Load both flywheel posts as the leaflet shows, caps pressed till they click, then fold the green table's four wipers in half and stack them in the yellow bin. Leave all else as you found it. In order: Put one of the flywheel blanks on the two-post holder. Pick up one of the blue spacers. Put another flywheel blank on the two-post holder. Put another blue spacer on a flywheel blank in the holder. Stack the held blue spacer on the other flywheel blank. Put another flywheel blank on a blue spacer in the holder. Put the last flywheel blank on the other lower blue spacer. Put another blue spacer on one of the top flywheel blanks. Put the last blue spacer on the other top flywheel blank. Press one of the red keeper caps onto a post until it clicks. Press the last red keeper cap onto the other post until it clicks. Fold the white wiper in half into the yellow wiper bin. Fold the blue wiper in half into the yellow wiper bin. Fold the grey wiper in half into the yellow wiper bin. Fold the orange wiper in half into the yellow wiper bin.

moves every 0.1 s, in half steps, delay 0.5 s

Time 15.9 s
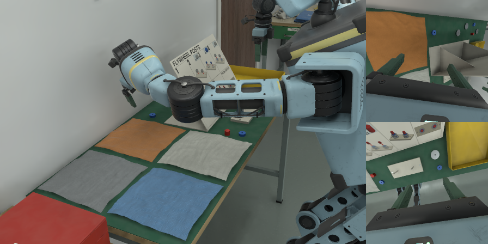C527 R576624642500600500547500589078e649547658 L462630577515585550565453560110e499597489

R495552532
R497536521
R498518511
R499506503 L500500500
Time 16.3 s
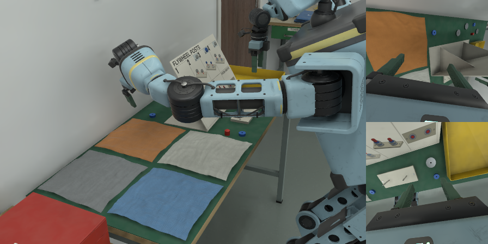C527 R574637650500600500547500588067e645553662 L462630577515585550565453560110e499597489

hold
hold
R498524501500500500497
R497550502500500500496
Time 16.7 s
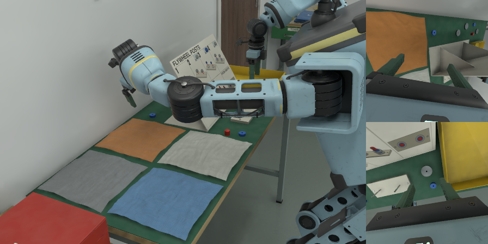C527 R573650657500600500547500588064e642558664 L462630577515585550565453560110e499597489

R497560502
R497554502502502499500
R498532501
R500510500500500500500
hold
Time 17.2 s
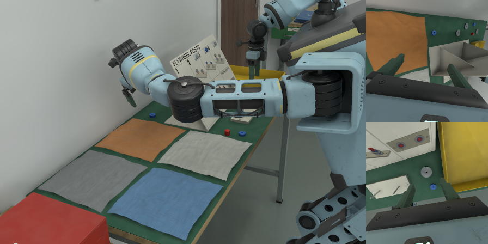C527 R573652657500600500547500588064e641559664 L462630577515585550565453560110e499597489

hold
R497512499
R497526499
R498532501
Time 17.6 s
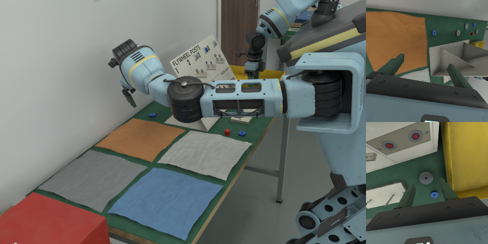C527 R572663658501600500547499588060e634562665 L462630577515585550565453560110e499597489

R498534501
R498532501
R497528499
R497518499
